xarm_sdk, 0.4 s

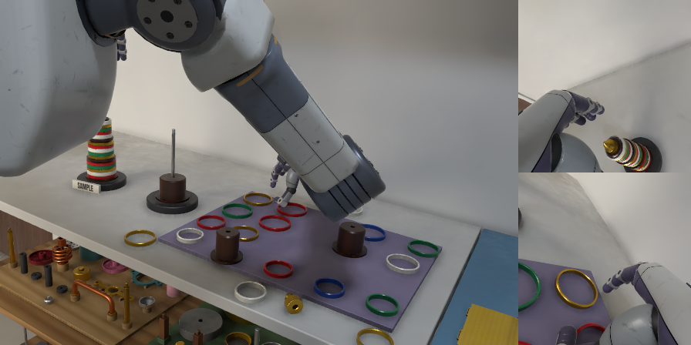R 668 -306 45, 21 21 -95, 82 49 29, 88, tips 51 11 103, 21 95 125, 4 132 119, -15 127 112, -33 115 95. L 640 109 338, 0 0 -100, -100 0 0, 96, tips 15 12 123, 21 -106 124, 4 -106 125, -13 -107 122, -28 -104 102. Base. Camera -427 -375 468, 94 11 -32, 14 -99 7
right.set_servo_cartesian([668.4, -306.4, 45.1, 162.9, -3.8, 122.3])
right.set_gripper_position(776)
right.move_thumb(51.1, 11.0, 103.1)
right.move_index(20.5, 95.4, 125.1)
right.move_middle(4.3, 131.8, 118.5)
right.move_ring(-15.0, 127.5, 112.3)
right.move_little(-33.2, 114.8, 94.7)
left.set_servo_cartesian([640.4, 109.4, 337.5, 180.0, 0.0, -89.9])
left.set_gripper_position(850)
left.move_thumb(15.0, 12.0, 123.1)
left.move_index(21.1, -105.6, 124.2)
left.move_middle(4.0, -106.2, 125.3)
left.move_ring(-12.6, -106.9, 121.5)
left.move_little(-28.2, -104.4, 102.2)
base.move(0.0, 0.0, 0.0)

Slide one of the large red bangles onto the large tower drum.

right.set_servo_cartesian([670.6, -349.6, 40.6, 164.0, -3.6, 122.7])
right.set_gripper_position(777)
right.move_thumb(51.1, 11.2, 102.8)
right.move_index(20.6, 95.6, 125.1)
right.move_ring(-15.2, 127.2, 112.9)
right.move_little(-33.2, 115.5, 93.9)
left.set_servo_cartesian([640.4, 109.5, 337.5, 180.0, 0.0, -89.9])
base.move(0.1, 0.1, 0.0)
